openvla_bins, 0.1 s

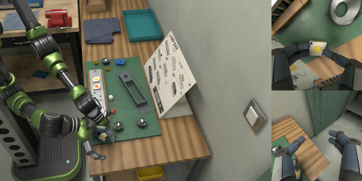R -113 226 937, 72 67 20, -44 66 -61, 64, tips 0 -41 146, 12 40 147, -12 40 147. L -162 233 1186, -2 67 74, 87 37 -32, 29, tips 0 23 127, 12 -24 130, -12 -24 130. Base. Camera 1058, 3 -67 -74

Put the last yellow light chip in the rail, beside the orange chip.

128 128 128 128 128 128 130 128 128 128 128 128 128 128 128 128 128 126 126 128 128 128 29 128 128 128 128 128 128 128 128 128 128 128 128
